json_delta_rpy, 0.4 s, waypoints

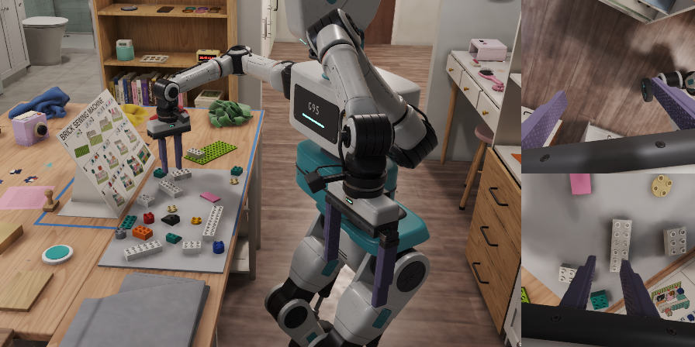R 379 -462 85, 0 0 -100, 99 15 0, 37. L 354 471 288, 0 0 -100, 0 -100 0, 128. Base. Camera 838 1064 861, -41 -79 -45, -89 45 1

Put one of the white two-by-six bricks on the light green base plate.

{"right": {"position": {"x": 16.1, "y": 19.9, "z": -22.5}, "rotation": {"roll": 0.0, "pitch": 0.0, "yaw": 5.0}}, "left": {"position": {"x": -0.1, "y": -0.1, "z": 0.0}}}
